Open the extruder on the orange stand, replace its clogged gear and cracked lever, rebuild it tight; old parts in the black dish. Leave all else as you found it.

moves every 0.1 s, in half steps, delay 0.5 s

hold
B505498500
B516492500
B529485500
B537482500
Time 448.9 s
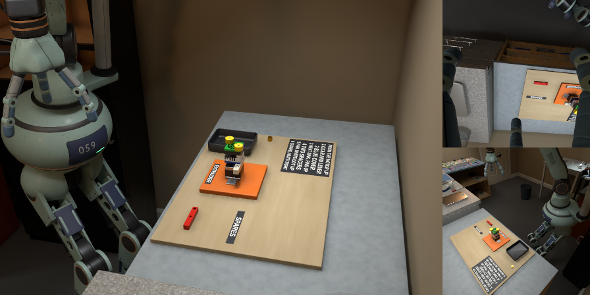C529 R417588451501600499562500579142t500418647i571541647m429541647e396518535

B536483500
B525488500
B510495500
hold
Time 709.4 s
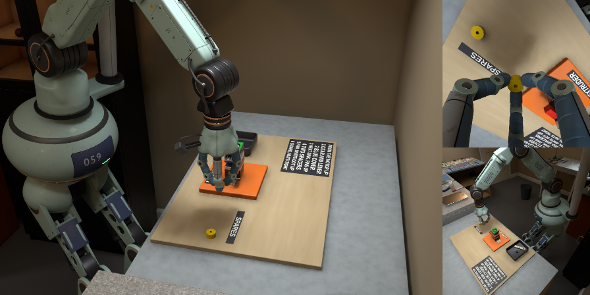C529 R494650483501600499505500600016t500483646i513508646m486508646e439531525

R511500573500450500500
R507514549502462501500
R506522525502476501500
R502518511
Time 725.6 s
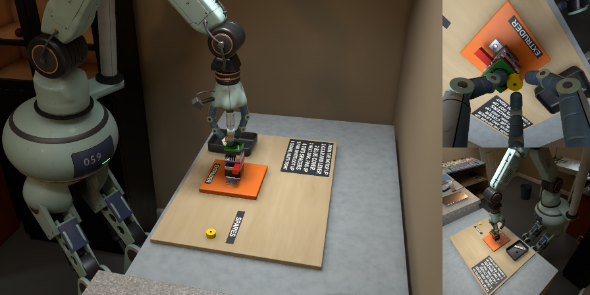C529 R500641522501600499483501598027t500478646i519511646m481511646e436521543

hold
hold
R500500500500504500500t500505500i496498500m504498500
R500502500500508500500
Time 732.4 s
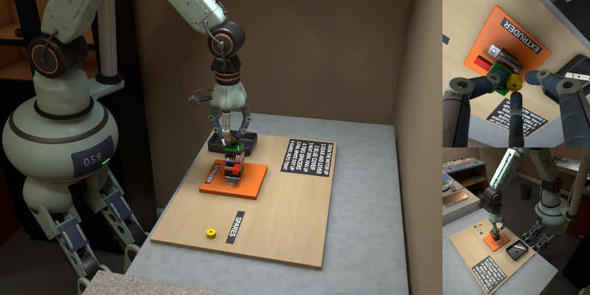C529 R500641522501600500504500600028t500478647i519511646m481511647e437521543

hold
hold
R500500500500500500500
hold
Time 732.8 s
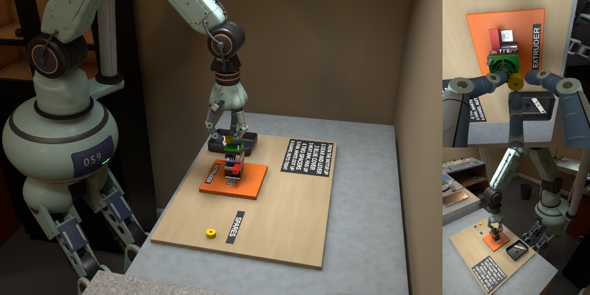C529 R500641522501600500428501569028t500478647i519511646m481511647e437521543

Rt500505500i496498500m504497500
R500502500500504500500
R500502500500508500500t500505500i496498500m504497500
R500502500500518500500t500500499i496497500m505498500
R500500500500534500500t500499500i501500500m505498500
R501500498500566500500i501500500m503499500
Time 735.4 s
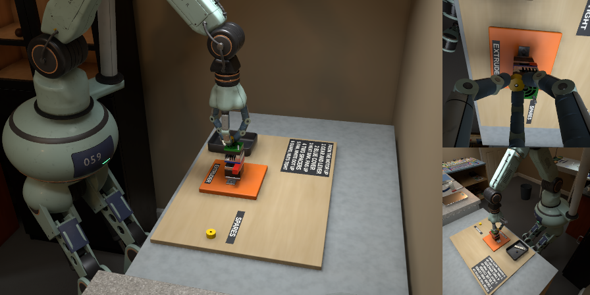C529 R500641521501600499568499426016t500483646i515509646m489509646e437522542

R499498502501614498500
R501498503500614500500
R501498503500610500500
R501498503501614498500
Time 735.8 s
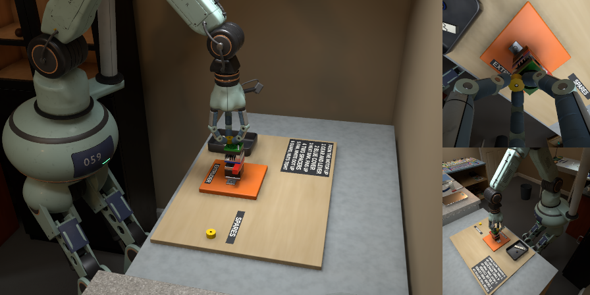C529 R500641522501600499499499400016t500483646i515509646m489509646e436521542

R501498503501604498500
R502498501500564500500
hold
R499498502500504500500
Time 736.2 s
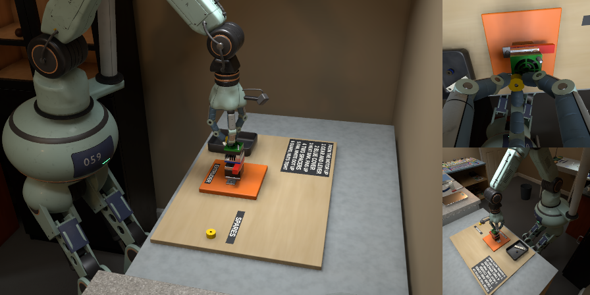C529 R500641522501600499417501444016t500483646i515509646m488508646e436521543

hold
hold
R500498500500496500500t500508496i489495494m508494495
R500496500500490500500t500503499i496498499m503498499
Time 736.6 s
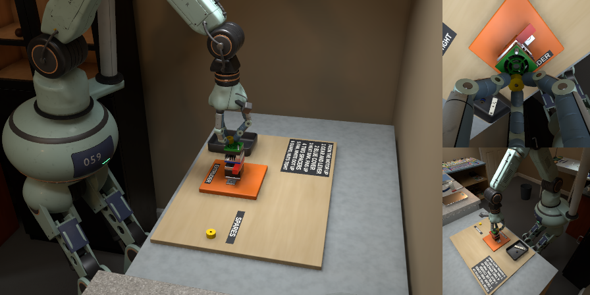C529 R500641522501600499400501501016t500483646i515509646m488508646e437522543

R499496502500482500500t500499500i501500500m499500500
R499498502500468500500t500497500i503501500m498501500
R500498500500434500500t500496499i504501499m497502499
R500498500499404502500t500497500
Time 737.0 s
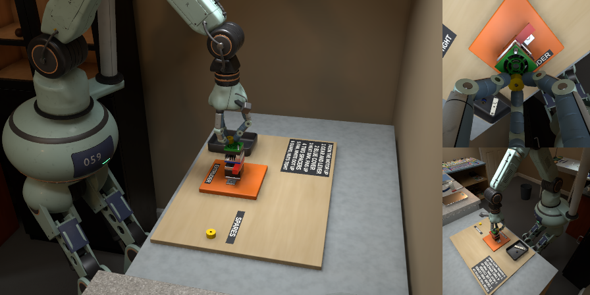C529 R500641522501600499400501502016t500483646i515508646m488508646e436521543

R500500500499390502500t500499500
R500502500500388500500m497501500
R500500500500386500500
R500500500499388502500m497500500
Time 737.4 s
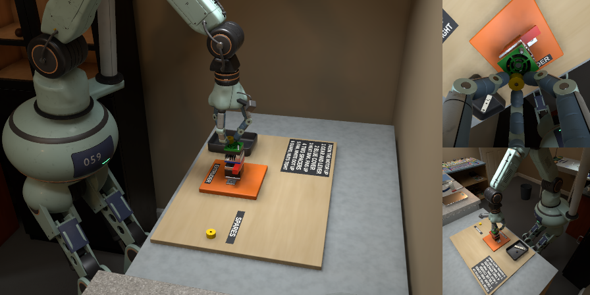C529 R500641522502600499401501487020t500481647i516510647m487509647e436521543

R500500500499388502500m498500500
R500500500500388500500t500499500
R500500500500386500500m499500501
R500500500499390502500
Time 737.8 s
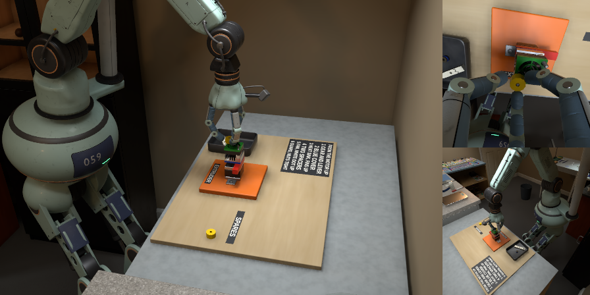C529 R500641522502600499448500415026t500479646i519510646m483511646e436521543

R500500500499390502500
R500500500502388501500
R500500500502388501500
R500500500499386502500
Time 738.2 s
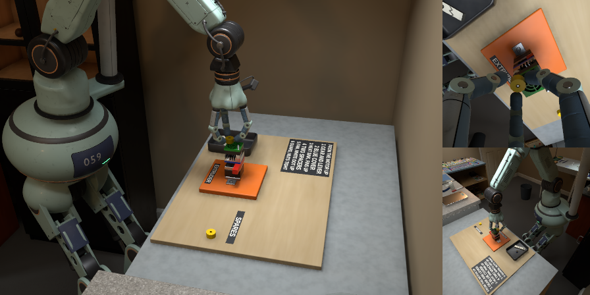C529 R500641522502600499531499405028t500478646i519510646m481511646e436521543

R500500500499386502500
R500500500500388500500
R500500500500388500500
R500500500500386500500
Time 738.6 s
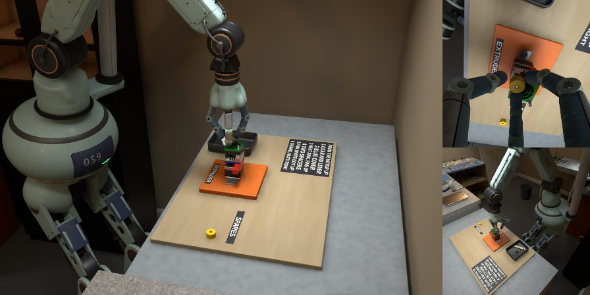C529 R500641522501600500592499460028t500478646i519510646m481511647e436521543

R500500500500388500500
R500500500500386500500
R500500500499388502500
R500500500499390502500
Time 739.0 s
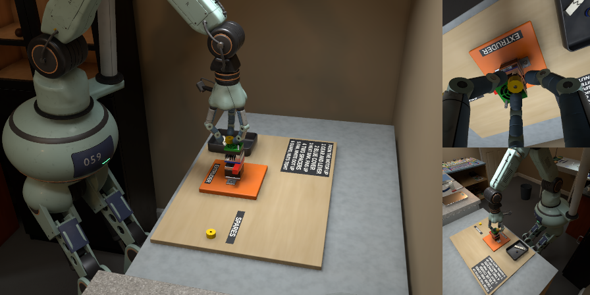C529 R500641522501600500590499544028t500478646i519510646m481511647e436521543

R500500500500388500500
R500500500500386500500
R500500500500388500500
R500500500500394500500
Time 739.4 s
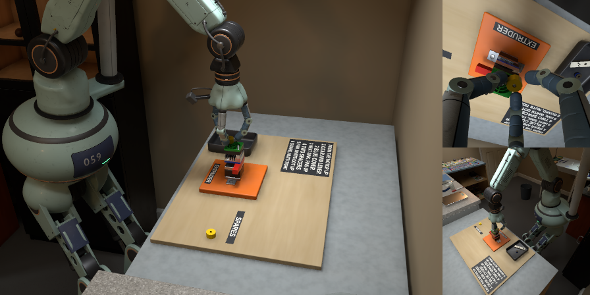C529 R500641522501600500525500597028t500478646i519510646m481511647e436521543

R500500500500434500500
R500500500500478500500
hold
hold
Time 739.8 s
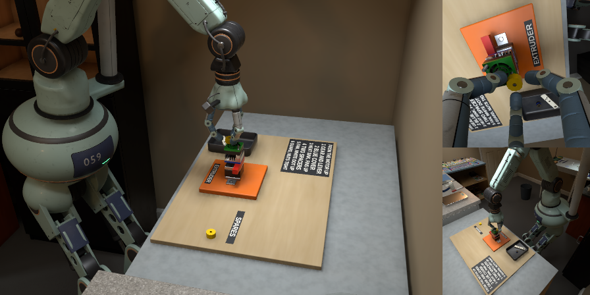C529 R500641522501600500444501583028t500478646i519510646m481511647e437521543

Rt500504501i496499501m505498500
Rt500504501
Rt500505500i496498500m505497500
Rt500501500i495497500m505497500
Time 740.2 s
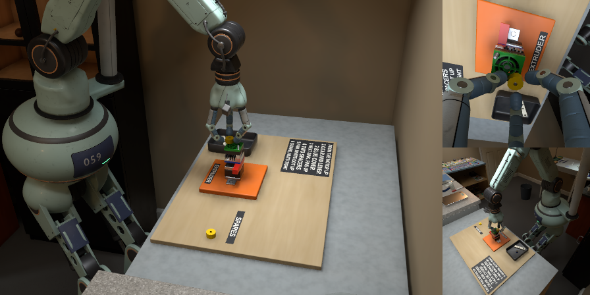C529 R500641522501600500416501554028t500478646i519510646m481511647e437522543

Rt500501499i495497500m505497500
Ri500500499m505497499
Rt500507497i494496496m506497496
Rt500512495i488493493m511494493
Rt500512495i487492493m511494493
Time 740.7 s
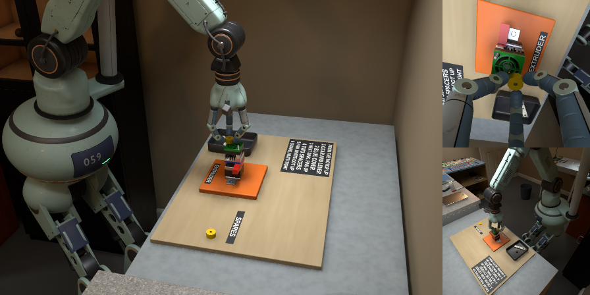C529 R500641522501600500416501554021t500481647i516509647m485509647e437522543

hold
Rm510493494
R500498500500504500500
R500498500500508500500
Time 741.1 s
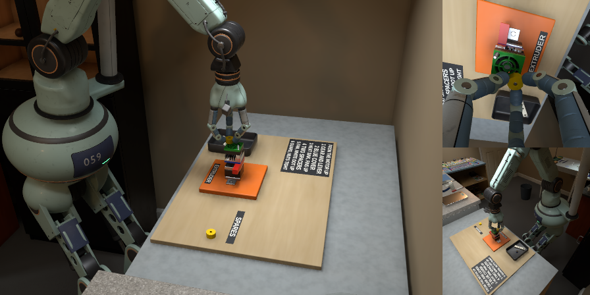C529 R500641522501600500416501554018t500481647i515509647m488507647e437522543

R500500500500518500500
R500500500500530500500
R500498500500550500500
R498498499500568500500
R498500499500576500500
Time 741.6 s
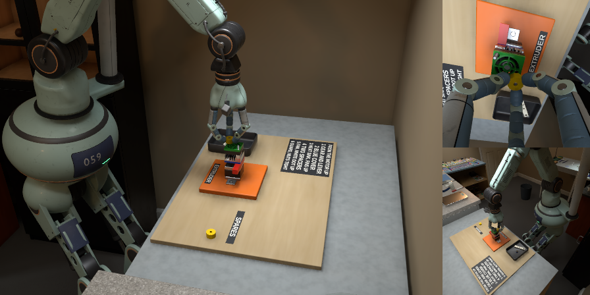C529 R500641522501600500417501556016t500482647i514509646m488507646e437522543

R498500499500576500500i488492493m512493493
R498498499500576500500t500513494i487491492m514492492
R497498501500576500500t500514494i486490492m515491491
R497500501500576500500i485489491m516490490
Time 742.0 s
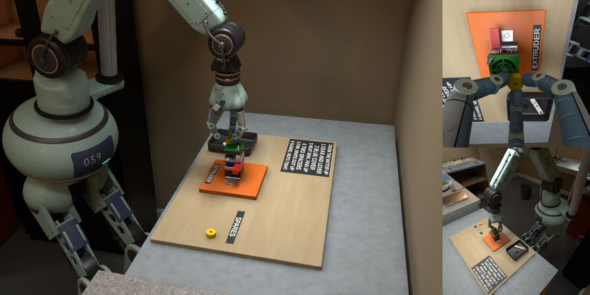C529 R500641522501600500438501578016t500482647i514509646m488507646e437522543

R497498501500576500500t500514493
R497498501500578500500
R497500501500576500500
R496498500500576500500
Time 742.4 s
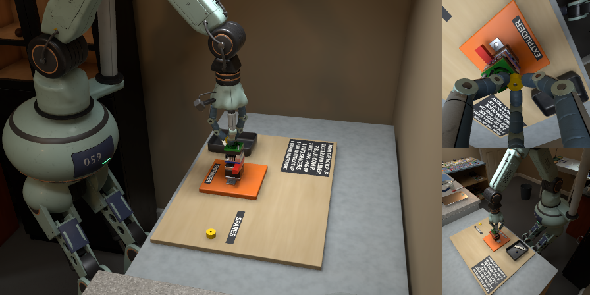C529 R500641522501600500491500600016t500482647i513508646m488507646e437522543

R494498501500578500500
R496498502502578501500
R496498502502578501500
R496498502500576500500
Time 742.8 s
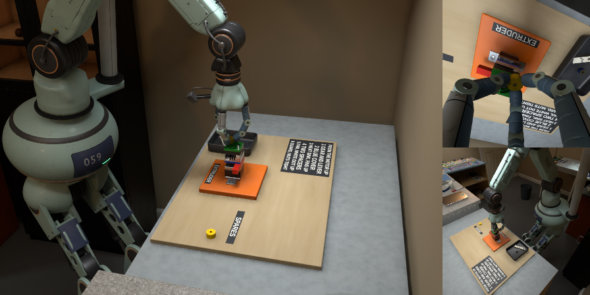C529 R500641522501600499547500588016t500482647i513508646m487507646e437522543

R496498502500576500500
R496498502500578500500
R495498504500578500500
R495498504500576500500
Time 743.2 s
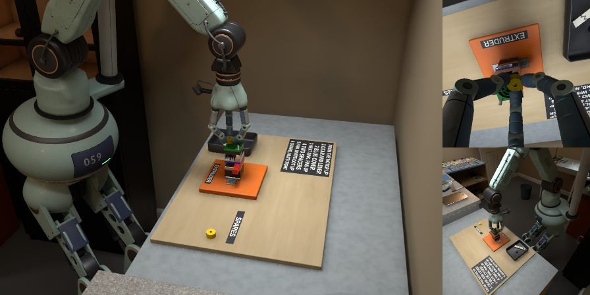C529 R500641522501600500588499547016t500483646i513508646m487507647e437522543

R498498503500576500500
R498498503502578501500
R497498505503576499500
R497498505501576498500
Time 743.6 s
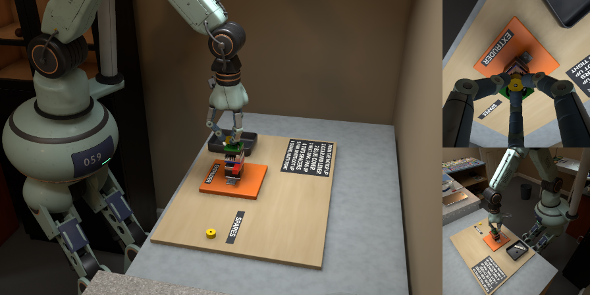C529 R500641522501600499599499489016t500483646i513509646m487507647e437522543

R497498505500576500500
R500498504500576500500
R500498504500576500500t500511495i485487490m517489489
R500498504500576500500
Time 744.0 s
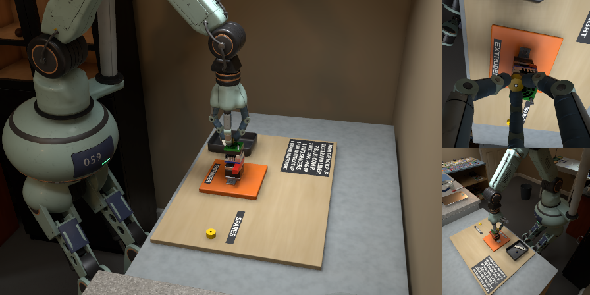C529 R500641522501600500577499436016t500484646i513509646m487508647e437522542

R500498504500576500500
R500498504500578500500
R500498504501578498500
R500498504501576498500
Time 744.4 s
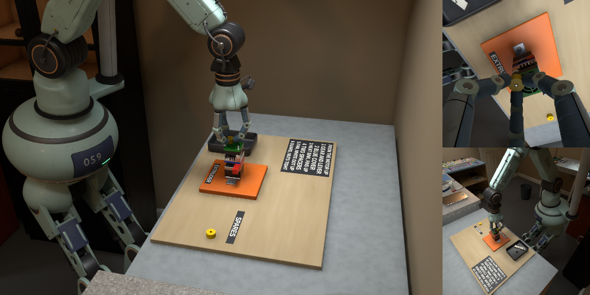C529 R500641522501600499529499404016t500484646i514509647m487508647e437522542

R502498504500578500500i483490490m515487490
R502498504500576500500
R502498504500576500500
R503498502501578498500
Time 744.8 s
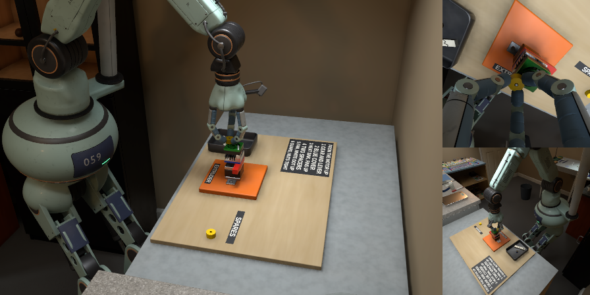C529 R500641522501600499471499404016t500484646i515508647m489509646e437522543

R502498501501578498500i482490490m512486491
R502498501500578500500
R503498499500572500500
R503498499500544500500t500513494i481492490
